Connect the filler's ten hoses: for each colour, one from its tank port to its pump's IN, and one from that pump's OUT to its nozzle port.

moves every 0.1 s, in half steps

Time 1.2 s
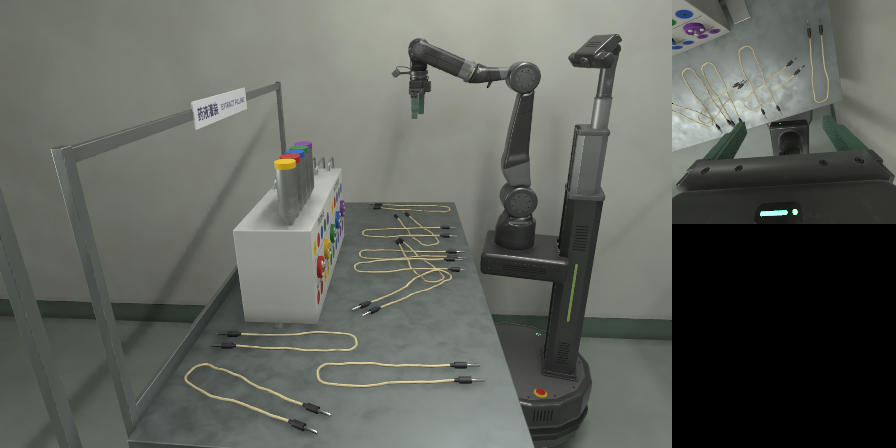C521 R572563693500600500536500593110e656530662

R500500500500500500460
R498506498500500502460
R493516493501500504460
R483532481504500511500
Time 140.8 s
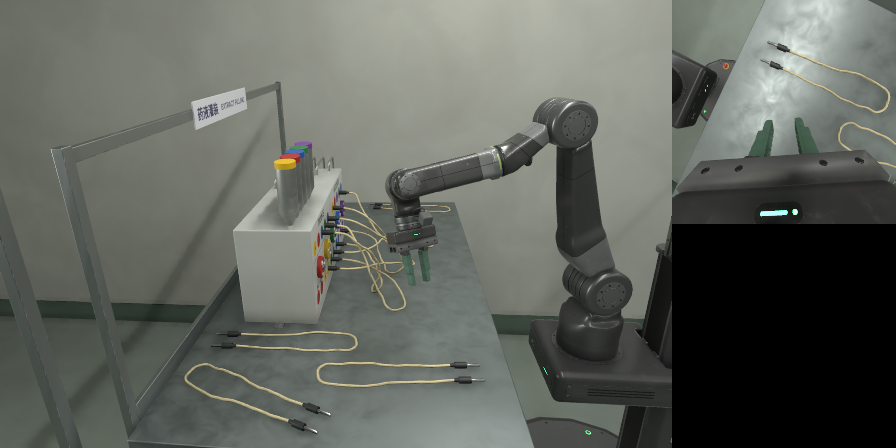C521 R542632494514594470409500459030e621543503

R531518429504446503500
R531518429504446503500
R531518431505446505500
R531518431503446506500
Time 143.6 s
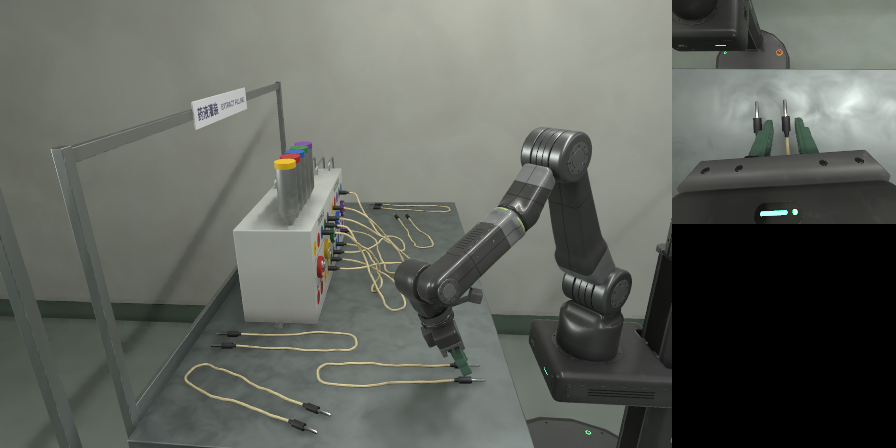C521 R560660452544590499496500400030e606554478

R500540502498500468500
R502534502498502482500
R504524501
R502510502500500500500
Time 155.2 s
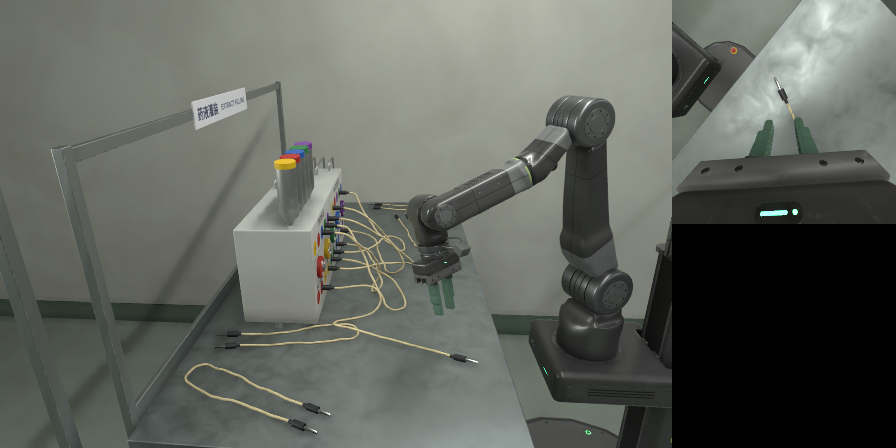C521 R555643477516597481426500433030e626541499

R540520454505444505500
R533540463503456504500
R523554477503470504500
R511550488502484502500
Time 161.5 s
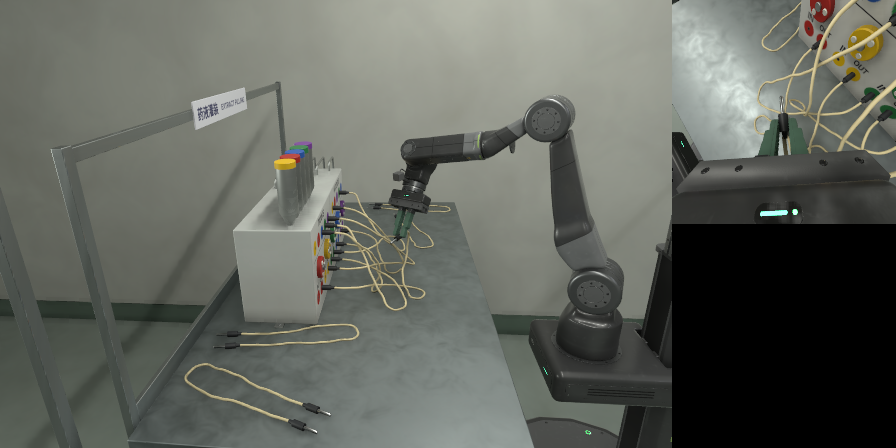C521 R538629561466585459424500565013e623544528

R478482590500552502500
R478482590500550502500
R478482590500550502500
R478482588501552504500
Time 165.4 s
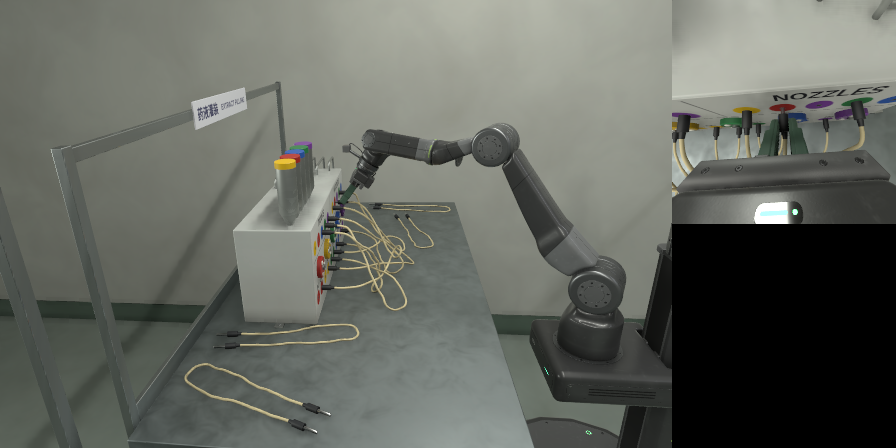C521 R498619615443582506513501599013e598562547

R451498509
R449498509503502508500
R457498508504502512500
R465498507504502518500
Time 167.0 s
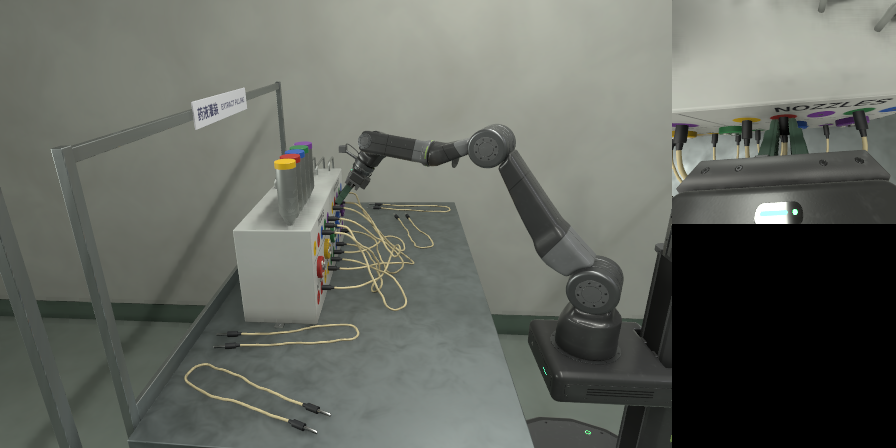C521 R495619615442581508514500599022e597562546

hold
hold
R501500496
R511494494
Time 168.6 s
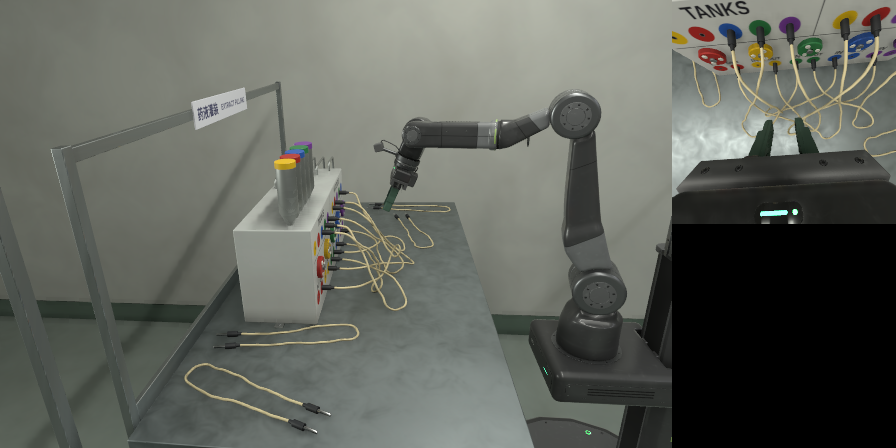C521 R530609562463593505513500599030e631540516

R533500383498500484500
R530500381498500484500
R528500381496500484500
R526500381496500484500
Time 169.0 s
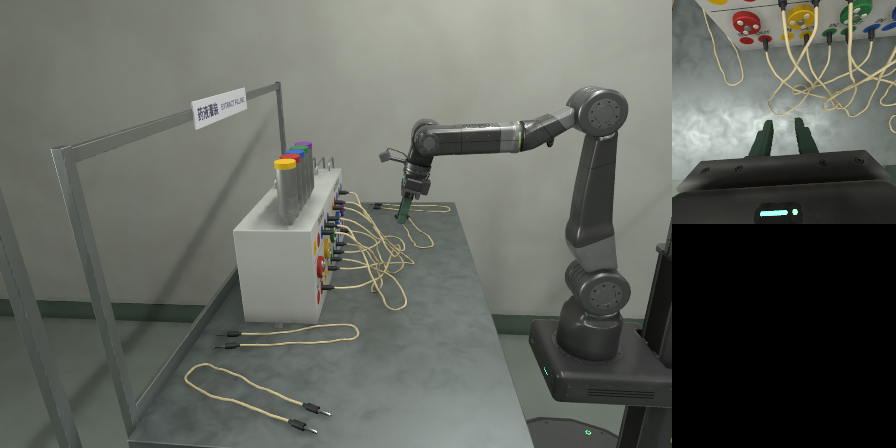C521 R537609536474597504514500599030e639538509

R524500380496498484500
R522498380496498486500
R522500382496500486500
R520500392498500486500
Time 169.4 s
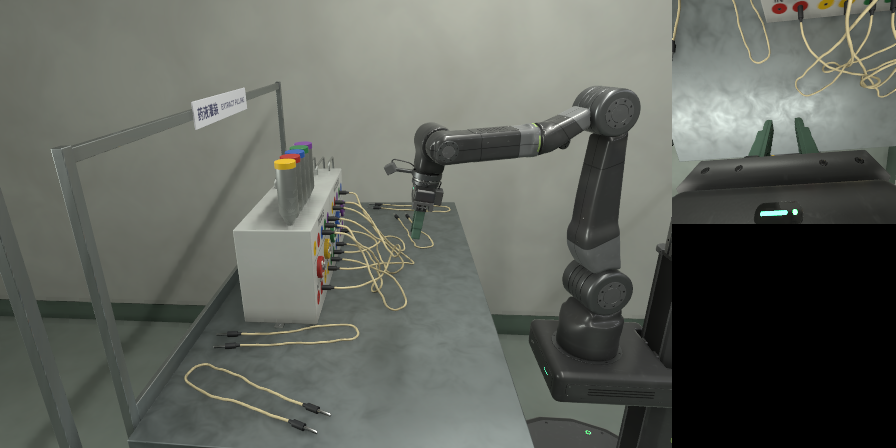C521 R542609510485599503513500599030e643538506

R516500407498500486500
R509500434497500490500
R505500461497500494500
R504500483
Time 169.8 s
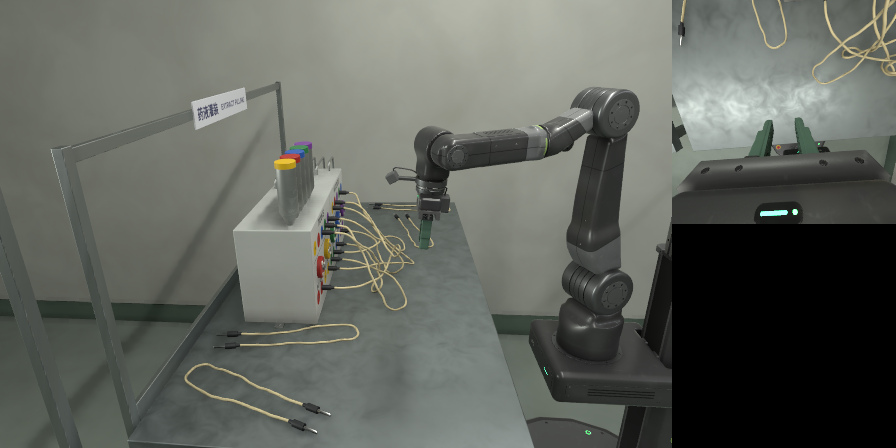C521 R544609497491600502513499599030e641538504

hold
hold
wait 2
R500500502
R501500504
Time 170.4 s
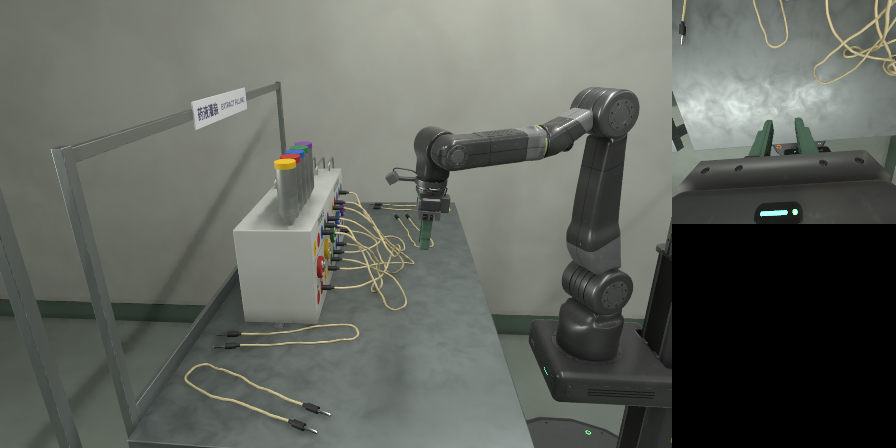C521 R544609497491600502513500599030e641538504

hold
hold
hold
B500503500
B500512500
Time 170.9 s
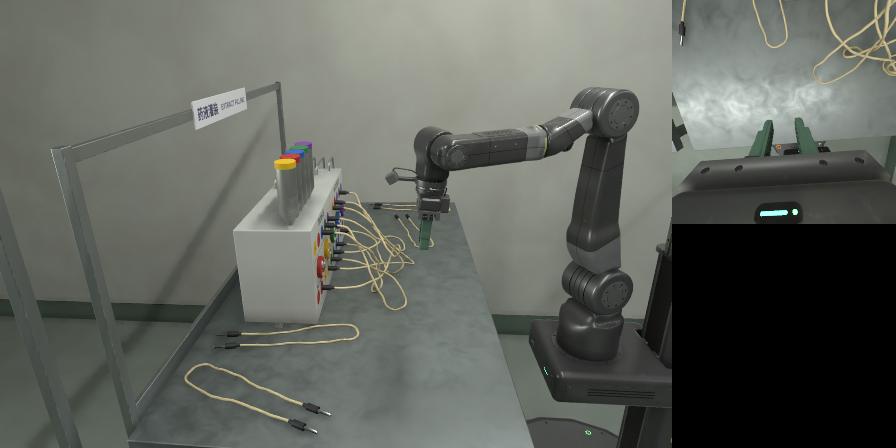C521 R544609497491600501513500599030e641538503

B500526500
B500539501
B501549501
B501556500
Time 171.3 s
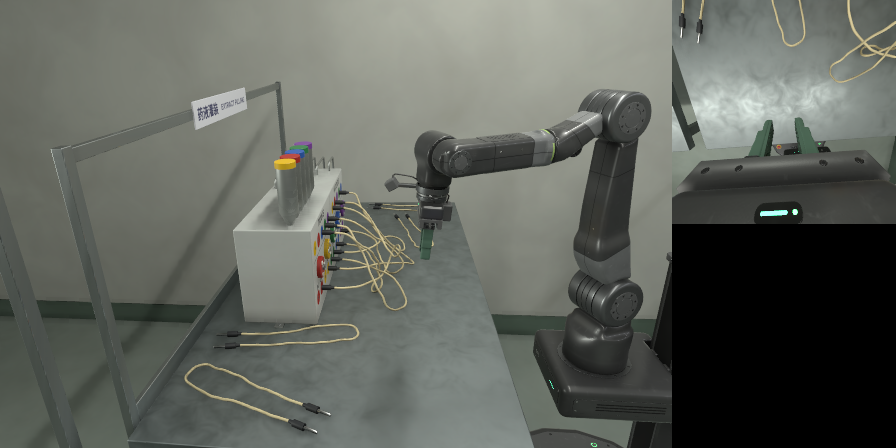C521 R543609485491600501513500599030e638538488

B500560500
B500560501
B500557501
B501551501
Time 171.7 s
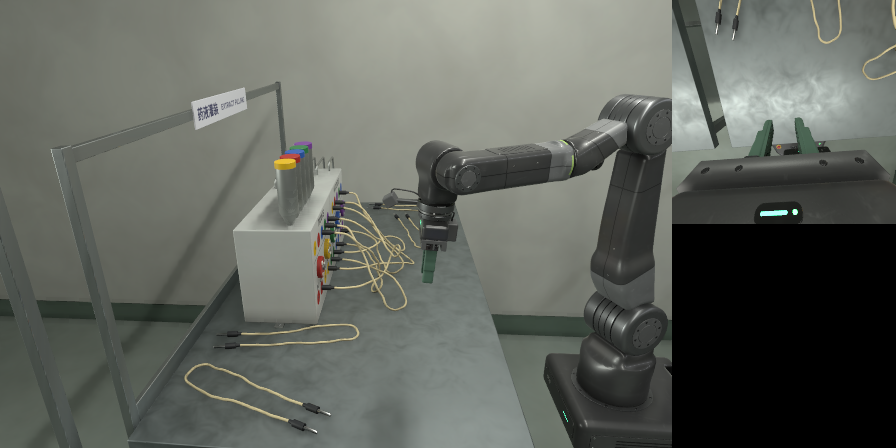C521 R539609455491600502513500599030e635538461

B501542500
B500530500
B500517500
hold
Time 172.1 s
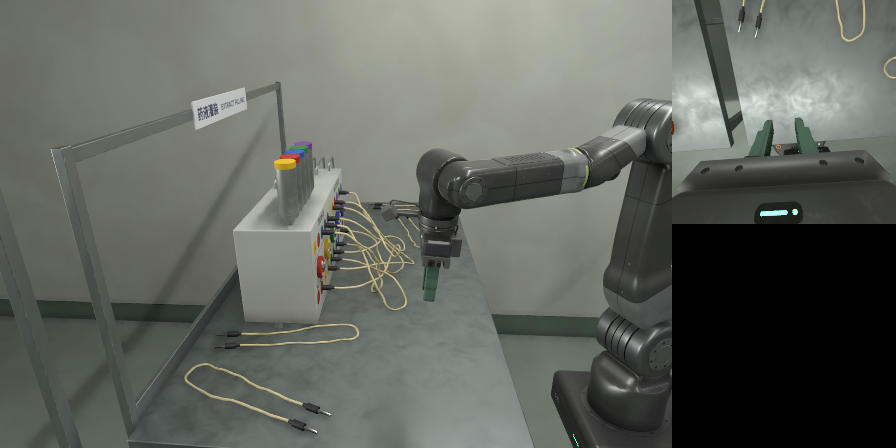C521 R537609440491600502513499599030e633538447

hold
hold
hold
hold
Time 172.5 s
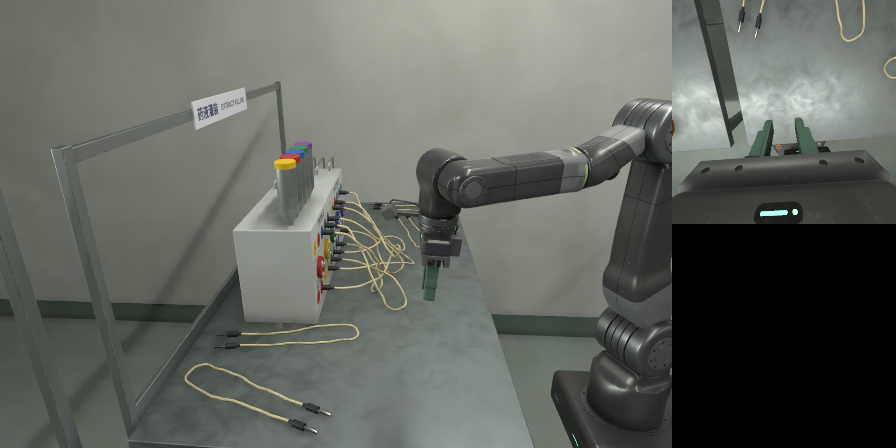C521 R537609441491600501513500599030e633538447

hold
hold
R502496500
R502486500e500486500
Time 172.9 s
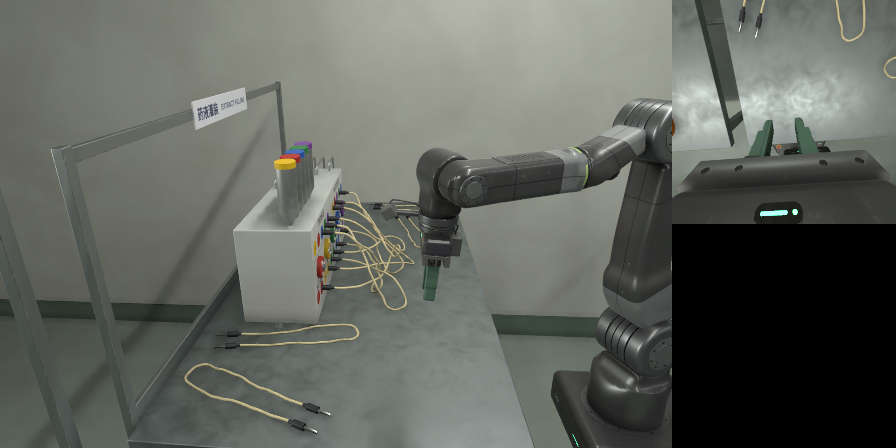C521 R537609441492600501513500599030e633538447

R500470502e500468500
R500456502e500458500
R502448500e500458500
R502450500e502460500
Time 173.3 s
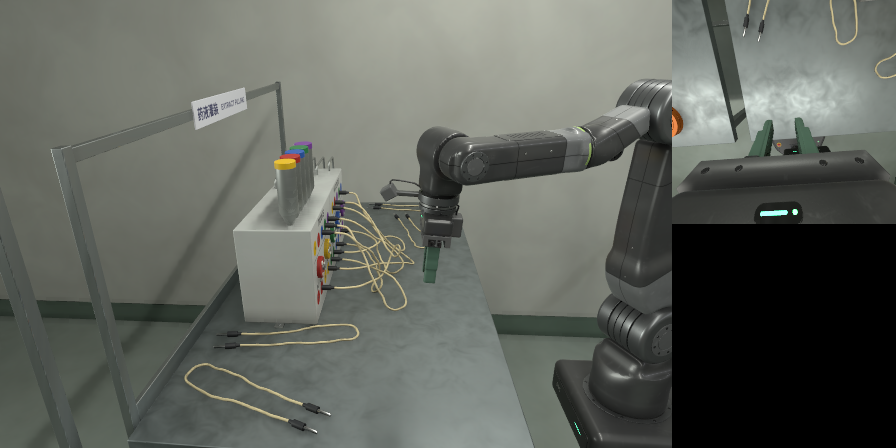C521 R537599441491600501513500599030e633530447

R502458500e500460500
R500464502e500460500
R500474502e498462500
hold
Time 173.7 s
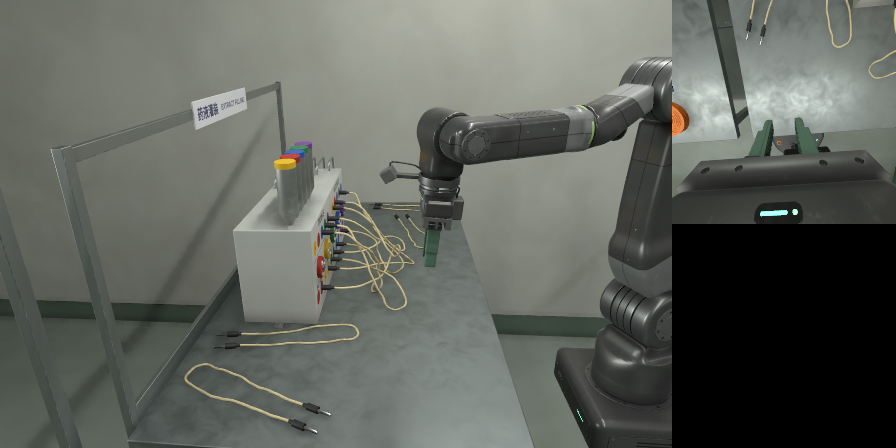C521 R537592441491600501513500599030e633521447

hold
R502500500
hold
hold
R491504507500500502504
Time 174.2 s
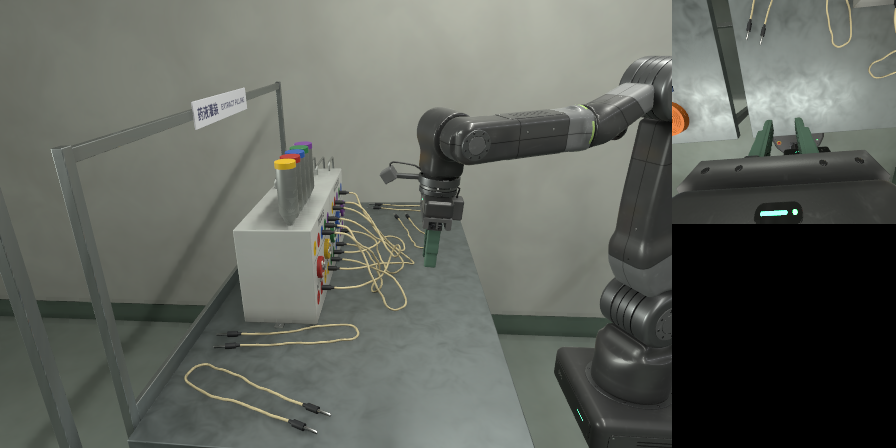C521 R537592441491600501513500599030e633521447

R476510515501500504500
R453522526501502508500
R434534537502502512500
R417542547502502514500
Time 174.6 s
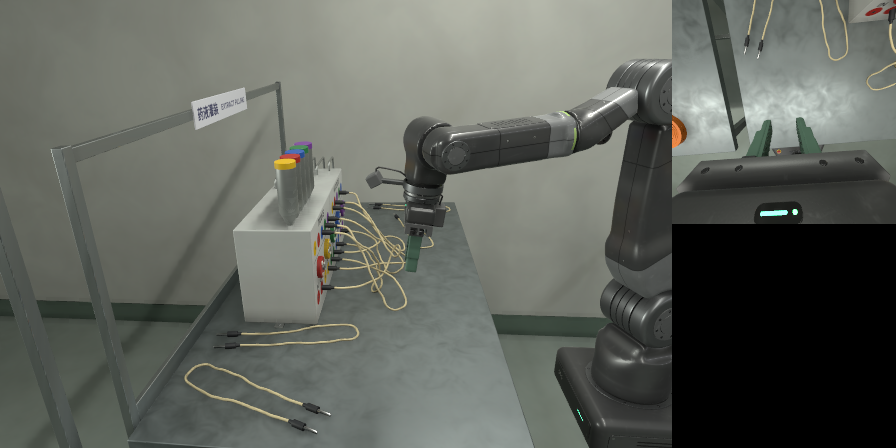C521 R529596445487599502514500599034e626522447

R406546553502502516500
R400548555502502518500
R400548555503502520500
R402548555505502520500
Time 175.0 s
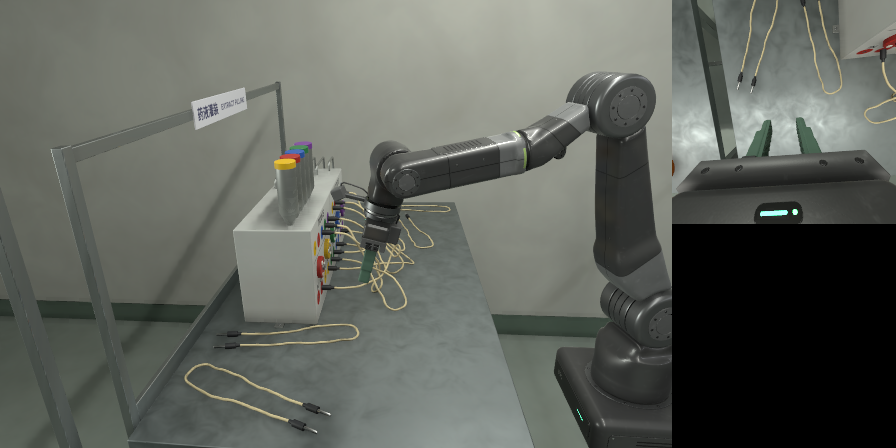C521 R505608458474596504516500599034e609527448

R402546555504502518500
R400548555502502518500
R400548555502504518500
R402548555505504520500
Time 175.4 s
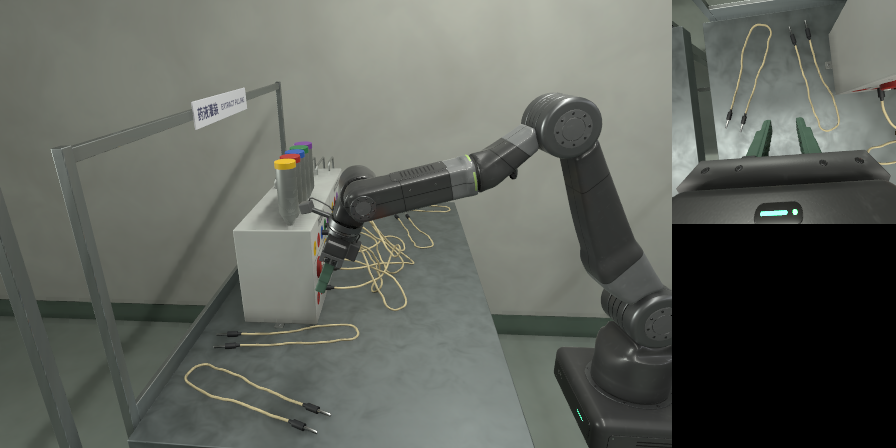C521 R485618469464593506517500598034e591535451

R402546555505502520500
R402546553502502518500
R402548555502502518500
R402550553505502520500
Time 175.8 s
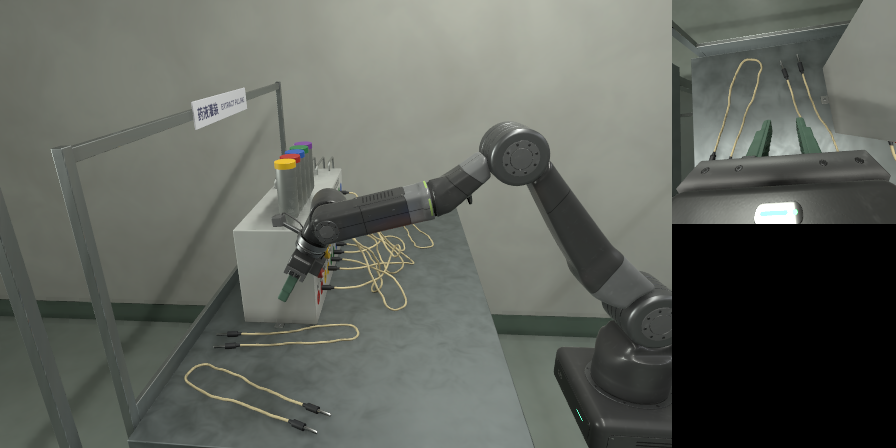C521 R461630482451587510519500598034e574548455

R404552553504502518500
R406556553502502516500
R410560552502502516500
R425564542504502514500
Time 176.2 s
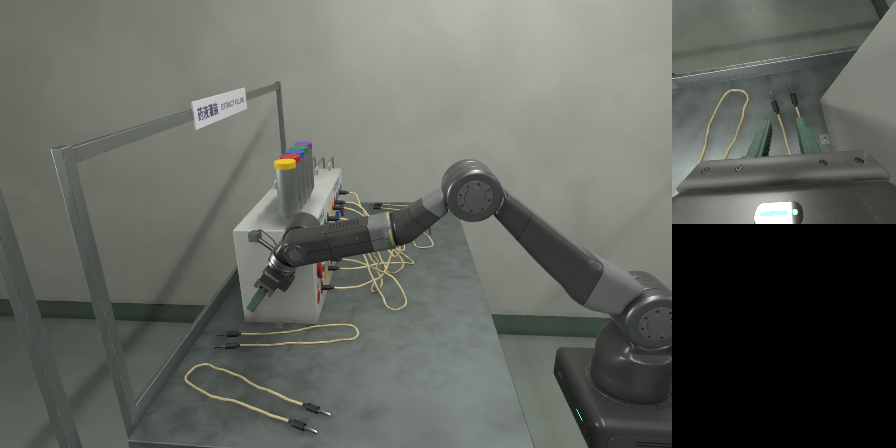C521 R439643494442580512521500598034e558567461

R444562532
R464548521501500504500
R481532511
R492512503
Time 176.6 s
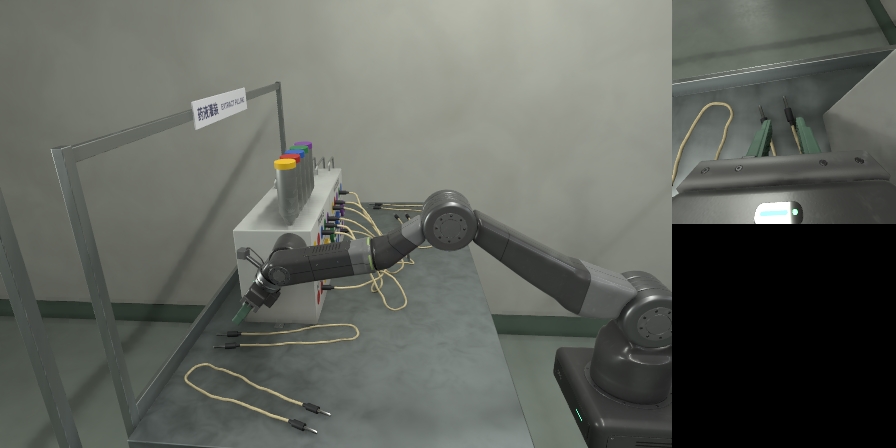C521 R430654500439578513521500598034e551581464

R500502500500500502500
hold
hold
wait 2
R502498498
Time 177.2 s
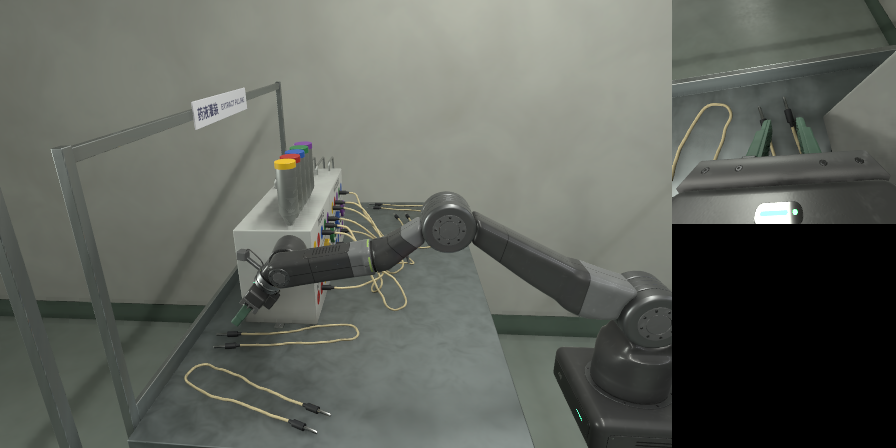C521 R430655500438578513521500598034e550582464

R503498496
hold
hold
hold
R496504503
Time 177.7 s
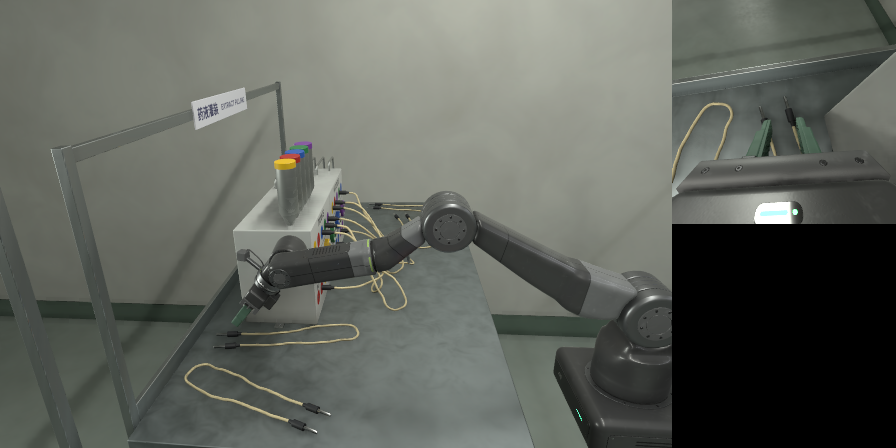C521 R430655499438578513521500598034e551581464

R491514507500498500500
R483526512
R480532517500496500500
R482540514
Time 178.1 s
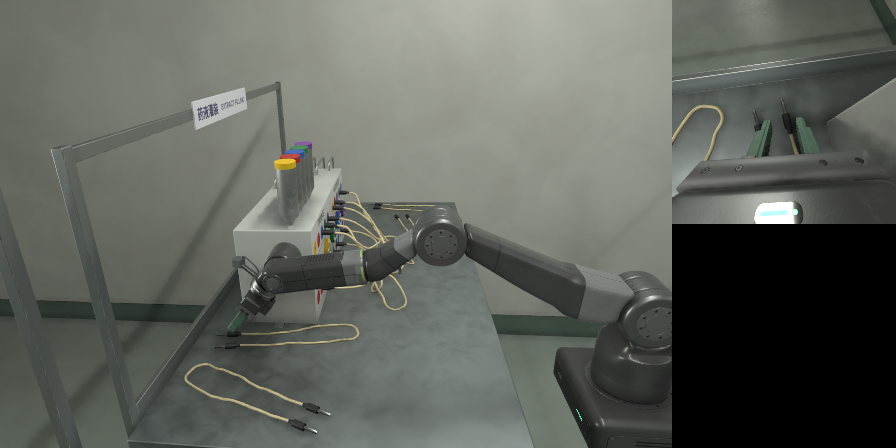C521 R426660502439578512519500598034e547590466

R487542510500498500500
R493532505
R498520502
R502508500
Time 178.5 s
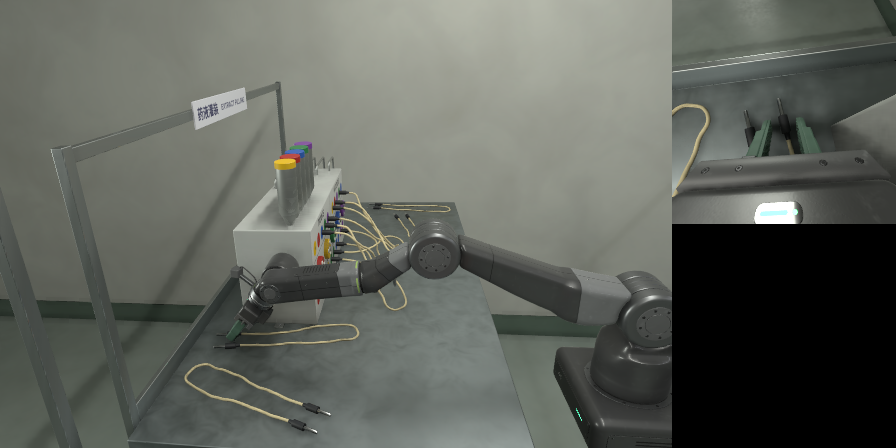C521 R424668503439578512519500598034e545597467

hold
hold
R504498499500500502466
hold
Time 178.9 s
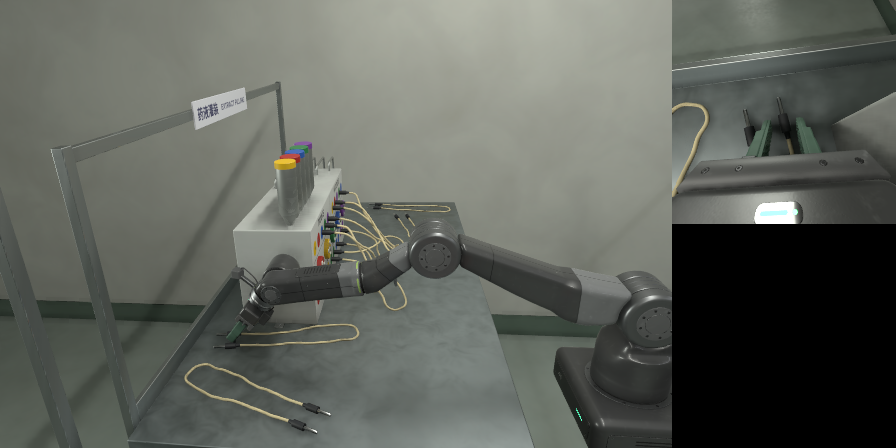C521 R424669503438578512519500598034e545597467

R502498500500500500500
hold
hold
hold
R504496497
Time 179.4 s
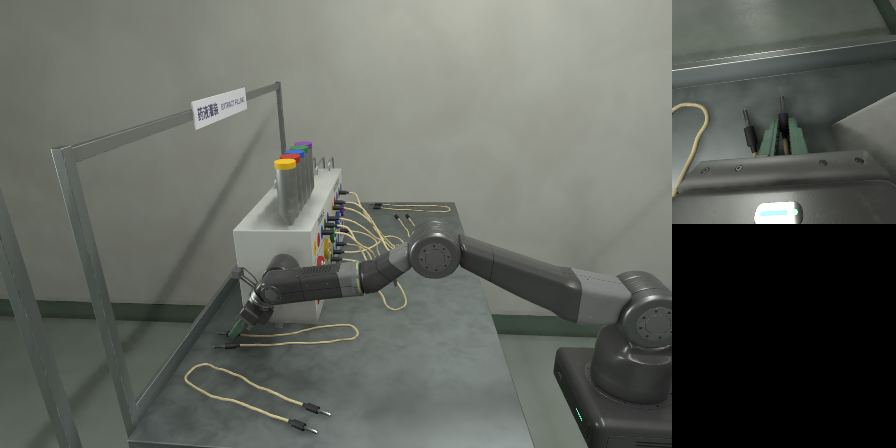C521 R424668503438578512519500598013e545597467

R507488495
R513472492
R526446486
R542428478
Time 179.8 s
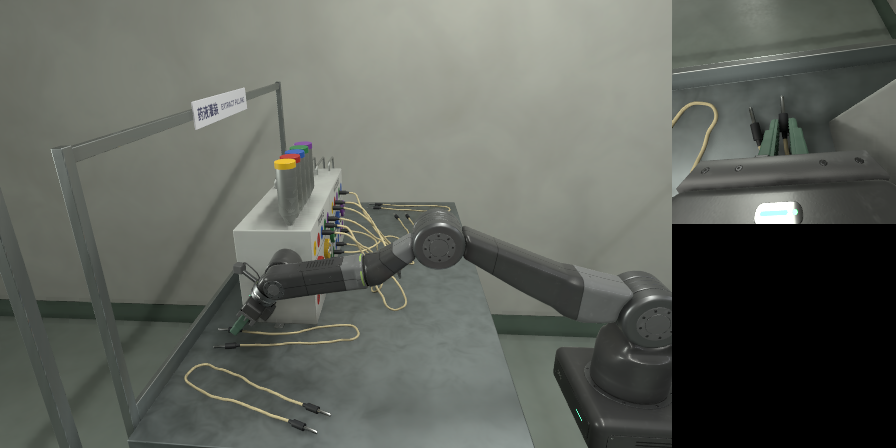C521 R427663501438578512519500598013e548589466

R563422474499500496500
R583430469499498492500
R601448469499498490500
R611470471496500488500
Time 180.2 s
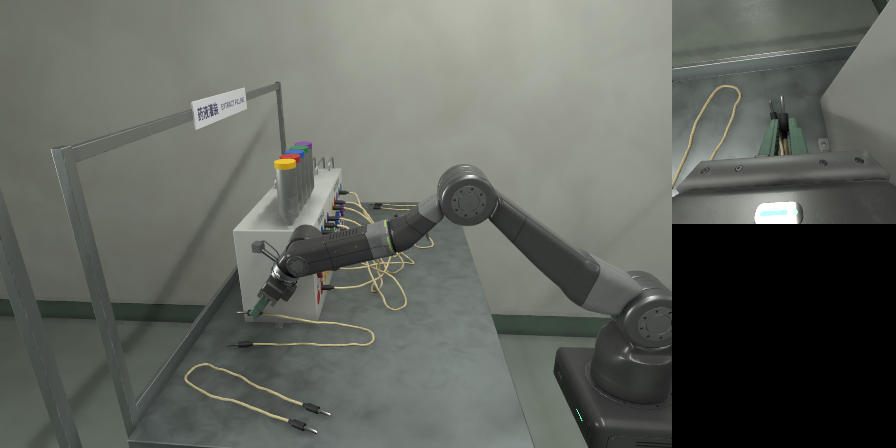C521 R444648495441580511518500598013e560565462

R616490475496500486500
R618500475498500486500
R618504477498500484500
R618504476496498484500
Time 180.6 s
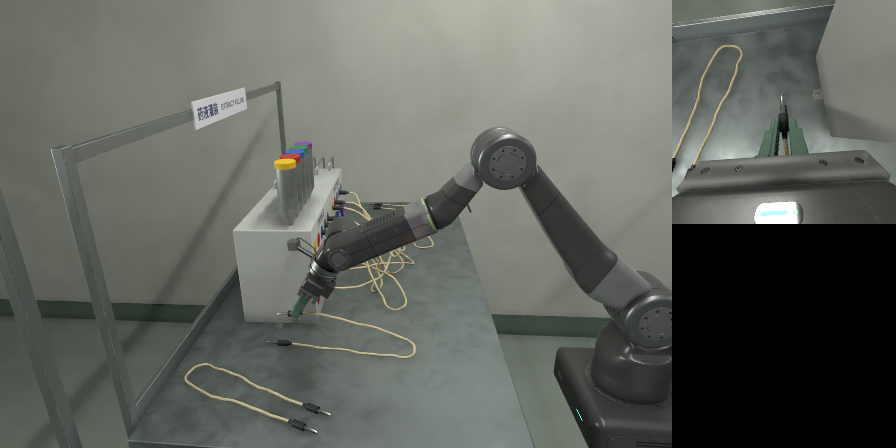C521 R470647490449586509518500598013e575548459

R618504476496498484500
R620504478498500484500
R621502482498500486500
R618498489499498490500
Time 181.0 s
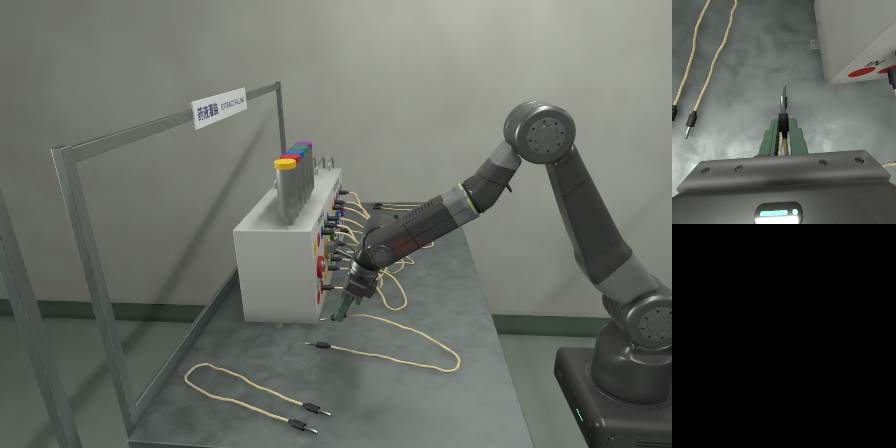C521 R496648485458590507517500599013e589537457

R612488512499498496500
R602480539501498504500
R574476571502498514500
R540478594503498520500
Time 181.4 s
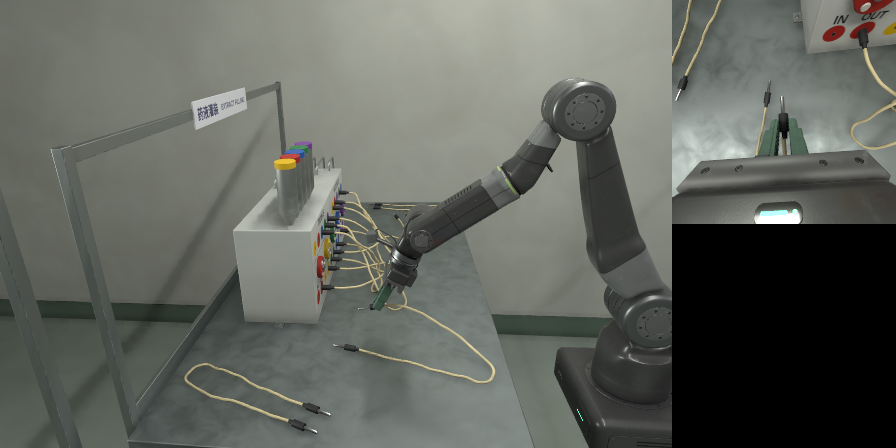C521 R516645491456590507515500599013e605529460

R508494604503498524500
R479514602505498524500
R447534586504498518500
R426546564504498512500
